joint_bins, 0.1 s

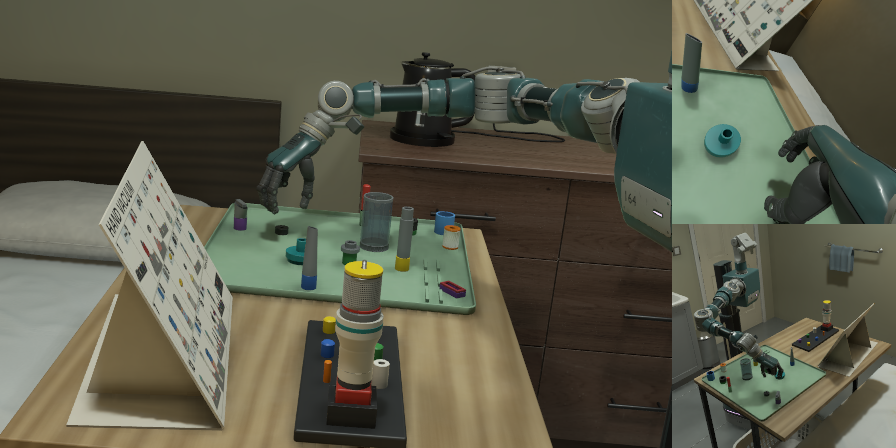R joints 55 80 -59 71 108 -54 -39, 528 -532 84, -1 0 -100, 94 34 -1, 54, tips 15 12 124, 23 81 125, 6 81 125, -10 40 66, -22 39 60. Torso joints 648. Base. Camera 880 1192 615, -24 -92 -31, -97 23 7

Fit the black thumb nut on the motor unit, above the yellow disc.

149 126 100 114 142 128 114 142 128 128 128 128 128 128 128 128 128 128 128 128 128 128 128 124 128 128 128
